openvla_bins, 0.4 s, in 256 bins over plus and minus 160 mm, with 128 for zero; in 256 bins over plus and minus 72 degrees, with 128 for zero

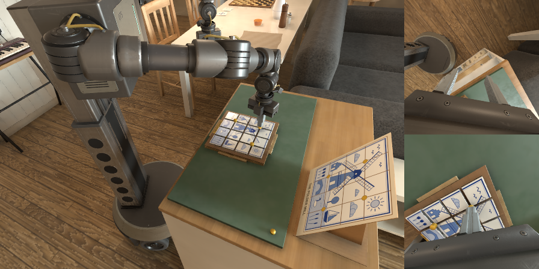R 249 -47 975, 7 71 70, 75 42 -51, 0. L 38 -395 1143, 8 71 70, 97 -23 13, 62. Base. Camera 724, -7 -71 -70

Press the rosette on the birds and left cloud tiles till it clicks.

126 122 115 127 128 128 79 128 128 128 128 128 128 143 128 128 128
